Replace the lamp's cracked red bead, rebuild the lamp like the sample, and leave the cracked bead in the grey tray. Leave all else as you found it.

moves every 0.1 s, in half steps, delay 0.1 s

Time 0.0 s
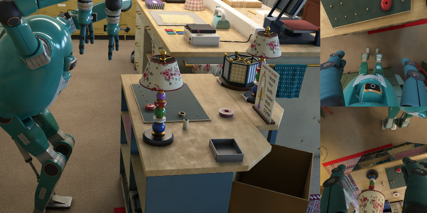C525 R433623658500600500505500600127t500425646i512574647m488574647e371586622 L452653732500600500494500400126t500575645i512426647m488426647e460608806

hold
R498494500e493490506 L500494500
R498480500500500498500e483468514 L498478500500500498500e501496496
R496462499e475444523 L498460500e499484494
R494448499500500498500e470430528 L498448500500500498500e493470496
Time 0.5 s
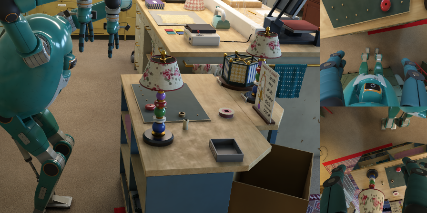C525 R432620658500600500505500600127t500425646i512574647m488574647e369583624 L452649732501600500494500400126t500575645i512426647m488426647e460607805

R494440499500500498500e471426532 L498440500500500498500e486460495
R498448500500500498500e476430528 L498448500e485458497
R498456500e479434524 L498456500e481458498
R500458500e479434524 L498460500502500500500e480460501
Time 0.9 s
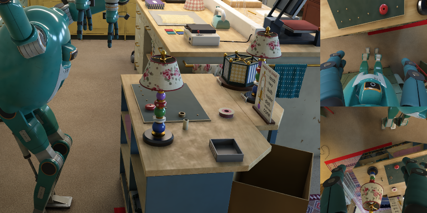C525 R431608658502600500505500600127t500425646i512574647m488574647e363568630 L452637732502600500494500400126t500575645i512426647m488426647e457599805

R500460498500500498500e481434525 L500460500e475458500
R502464500500500500500e488440519 L500466500e472462503
R504474499500500502500e499446513 L502476500499500502500e470470503
R510490500501500504500e507456511 L506494501499500504500e474486502
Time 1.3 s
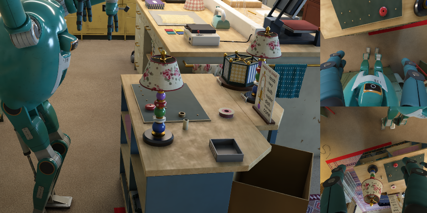C525 R431599658501600500505500600127t500425646i512574647m488574647e360551636 L451628732501600500494500400126t500575645i512426647m488426647e450588805

R512504499501500504500e512480505 L508508500e490502500
L504510501500500502500
hold
hold
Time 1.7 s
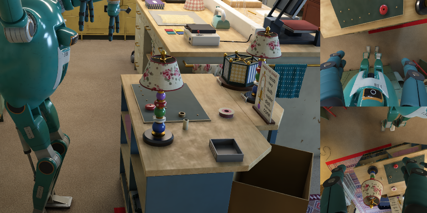C525 R433600658498600500505500600127t500425646i512574647m488574647e362548637 L453630732499600500494500400126t500575645i512426647m488426647e449589805

hold
L499482506t500493500i500507500m500507500e491478506
R500500500 L502466518t500488500i500512500m500512500e484456518
L505452548t500489500i500511500m500511500e472442548
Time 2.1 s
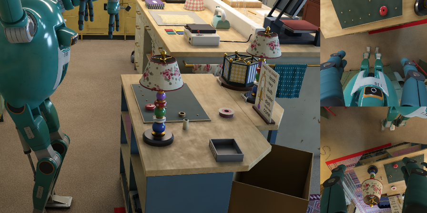C525 R433599658499600500505500600127t500425646i512574647m488574647e362549636 L453627733500600500493500400124t500571646i512431647m488430647e448587805

L507450581t500491500i500511500m500511500e468456573
L508442603t500493500i500511500m500511500e462464589
L510444609t500494500i500511500m500511500e454466591
L509452599t500494500i500511500m500511500e453470579
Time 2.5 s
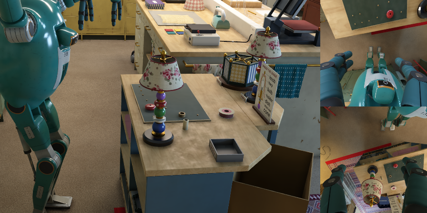C525 R433600658499600500505500600127t500425646i512574647m488574647e361548636 L454616751500600500494500400097t500559646i512445647m488445647e441577820

L507460579t500494500i500511500m500511500e453470563
L504486550t500493500i500511500m500511500e471486540
L502504526t500492500i500511500m500511500
L502508510t500491500i500512500m500512500
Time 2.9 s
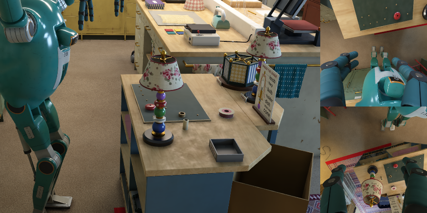C525 R433600658499600500505500600127t500425646i512574647m488574647e362548636 L456610766500600500494500400076t500551646i512458647m488458647e432572834

Lt500491500i500512500m500512500
Lt500491500i500511500m500511500
Lt500491500i500506500m500506500
Lt500489500i500504500m500504500
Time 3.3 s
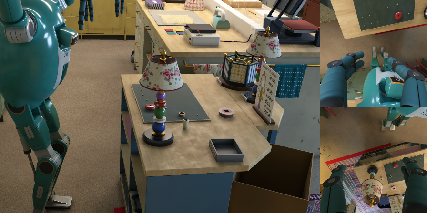C525 R433600658499600500505500600127t500425646i512574647m488574647e362548637 L456611766500600500494500400052t500540646i512471647m488471647e432573835

Lt500488500
Lt500494499i500506499m500506499
Lt500499500i500501500m500501500
Lt500498500 B501499500
